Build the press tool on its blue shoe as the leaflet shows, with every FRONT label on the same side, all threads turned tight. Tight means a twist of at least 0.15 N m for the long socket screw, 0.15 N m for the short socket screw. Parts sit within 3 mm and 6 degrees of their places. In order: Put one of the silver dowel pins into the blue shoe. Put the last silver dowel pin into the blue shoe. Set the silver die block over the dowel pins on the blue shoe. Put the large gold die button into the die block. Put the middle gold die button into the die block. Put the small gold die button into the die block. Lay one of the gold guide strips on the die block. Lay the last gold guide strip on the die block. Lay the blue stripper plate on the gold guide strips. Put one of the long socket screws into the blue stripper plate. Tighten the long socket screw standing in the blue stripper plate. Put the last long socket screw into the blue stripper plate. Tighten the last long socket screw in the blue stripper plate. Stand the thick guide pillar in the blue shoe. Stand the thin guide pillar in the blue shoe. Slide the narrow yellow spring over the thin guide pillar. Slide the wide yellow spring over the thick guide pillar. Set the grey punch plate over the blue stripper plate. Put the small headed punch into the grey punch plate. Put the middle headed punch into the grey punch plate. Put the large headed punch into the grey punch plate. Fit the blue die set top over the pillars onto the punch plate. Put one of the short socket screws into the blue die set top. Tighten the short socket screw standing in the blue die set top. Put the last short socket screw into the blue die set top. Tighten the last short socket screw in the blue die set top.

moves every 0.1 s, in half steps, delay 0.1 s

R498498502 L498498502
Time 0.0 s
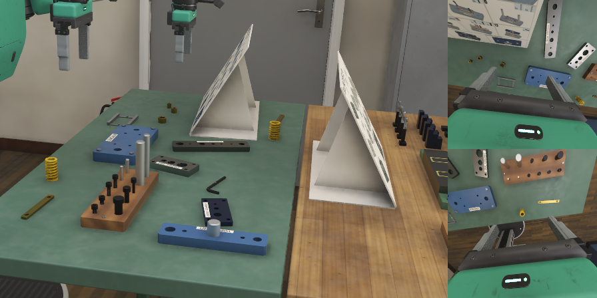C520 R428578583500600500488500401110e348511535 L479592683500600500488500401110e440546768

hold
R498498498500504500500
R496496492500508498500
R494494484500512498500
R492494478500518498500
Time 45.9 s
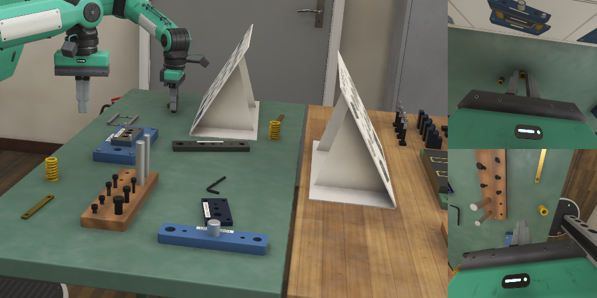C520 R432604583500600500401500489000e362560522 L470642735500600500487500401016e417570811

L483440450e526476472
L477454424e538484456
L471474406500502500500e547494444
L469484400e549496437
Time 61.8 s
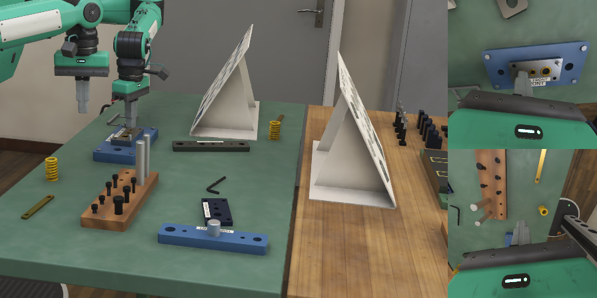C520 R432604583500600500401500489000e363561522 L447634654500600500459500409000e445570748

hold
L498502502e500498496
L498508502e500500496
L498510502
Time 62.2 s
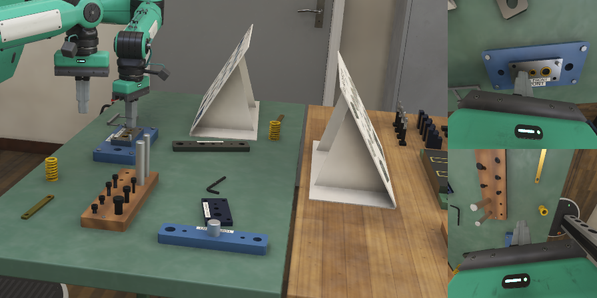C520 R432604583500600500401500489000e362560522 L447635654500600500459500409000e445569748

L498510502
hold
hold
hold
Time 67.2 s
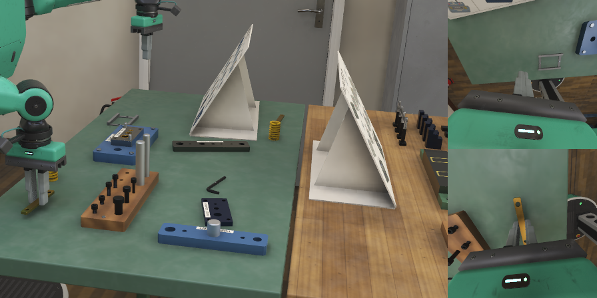C520 R414642550500600501403500524013e330568517 L448604732500600500459500409000e410557817

R529452578e564498499
R535470596500498500500e586496505
R537480602500496500500e598498511
R537484602e600498515
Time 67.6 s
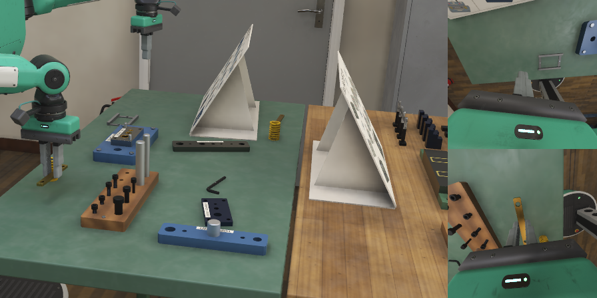C520 R421633568500600500402500522013e346567518 L448604732500600500459500409000e410557817

R537482602500498500500
R535482602
R537482602500496500500
R537482602
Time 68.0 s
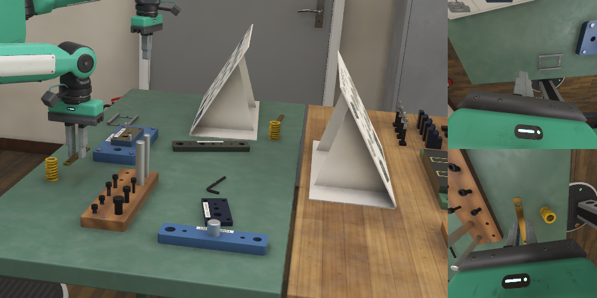C520 R429630589500600500402500521013e368567524 L448604732500600500459500409000e410557817

R537482602e604494547
R537482600502498498500e599492555
R537482600e595492561
R535482600500496500500
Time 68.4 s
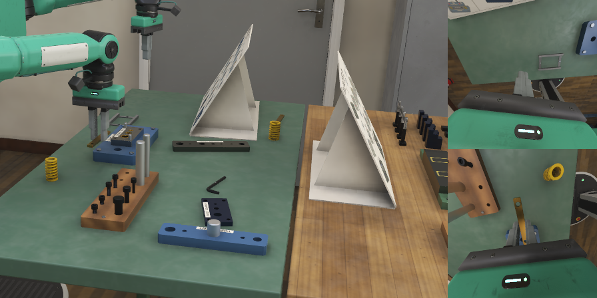C520 R437627611500600500402500519013e389566535 L448604732500600500459500409000e410557817

R535482600
R537482600500498498500
R537484600502498498500
R535492596
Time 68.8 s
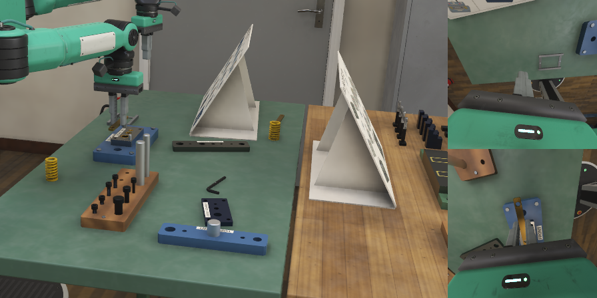C520 R446624632500600500401500517013e407565551 L448604732500600500459500409000e410557817

R525516574500498500500
R517536548
R508542522e516516522
R502532506502500498500
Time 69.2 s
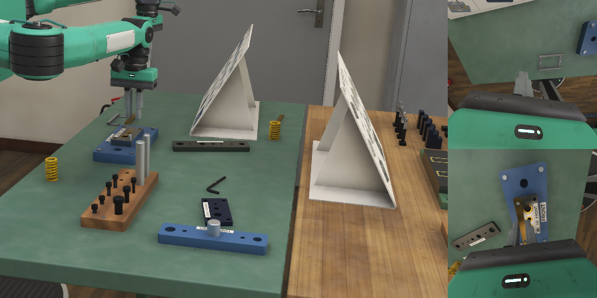C520 R451628647499600500401499516013e415568562 L448604732500600500459500409000e410557817

R498516498
hold
hold
hold
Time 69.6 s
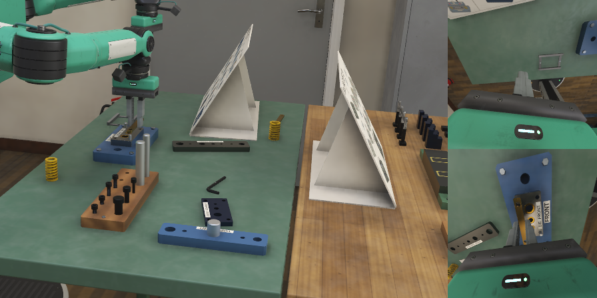C520 R451632647500600501401500516013e415569562 L448604732500600500459500409000e410557817

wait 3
R496498498
R496498496
hold
hold
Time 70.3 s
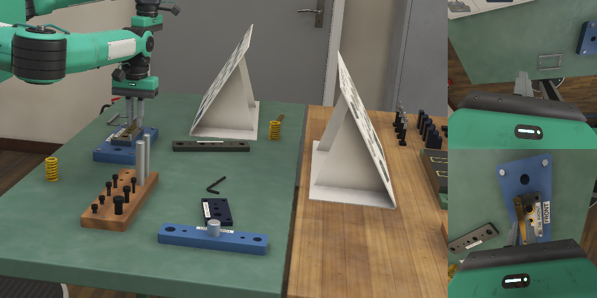C520 R451632646500600501401500516013e414569561 L448604732500600500459500409000e410557817

R498498500
hold
R498506500
R498514500498498500500
R498516498
R498516498
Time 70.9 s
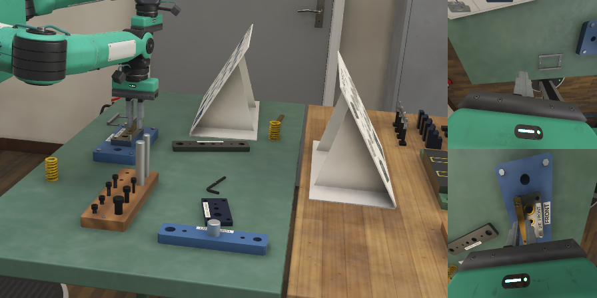C520 R451634647500600500401500515013e415570562 L448604732500600500459500409000e410557817

R496514498
R498514500
hold
R498502498
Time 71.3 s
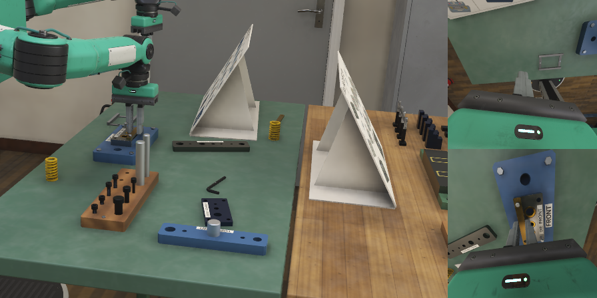C520 R451637647500600500401500515013e415571562 L448604732500600500459500409000e410557817

hold
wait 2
R498500498500500500510
R498500498500500500509
hold
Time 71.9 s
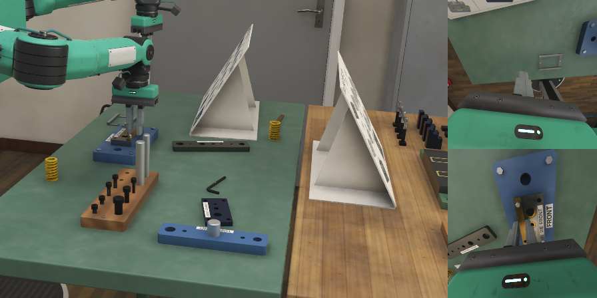C520 R451637646500600500401500515023e415572562 L448604732500600500459500409000e410558817

hold
R498496500
R498482500
R496464496
R490444482
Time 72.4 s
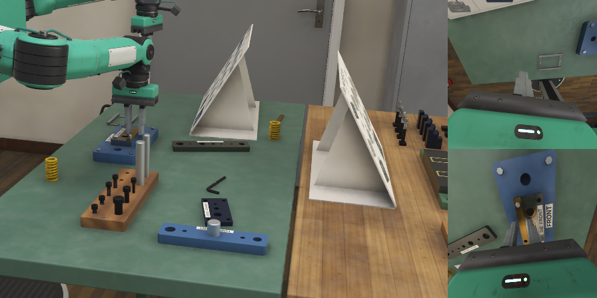C520 R451635646500600500401500515022e415570562 L448604732500600500459500409000e410557817

R484430468
R480420458
R479416452
R479414448
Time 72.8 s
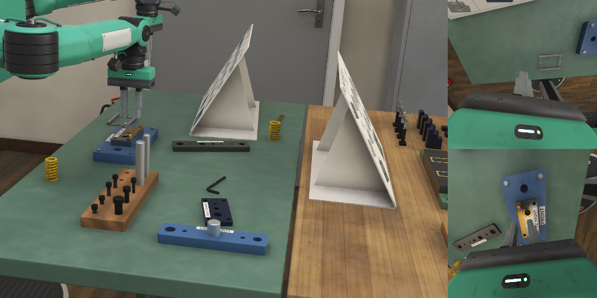C520 R448620640500600500401500515022e409562554 L448604732500600500459500409000e410557817

R479416448
R477418450e462458464
R479420452
R480430458
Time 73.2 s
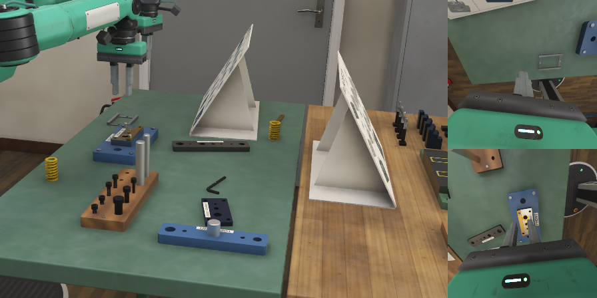C520 R444602629500600500401500515022e401554546 L448604732500600500459500409000e410557817

R482446466500500500500
R488472476
R494496486
R496506492 L498498500
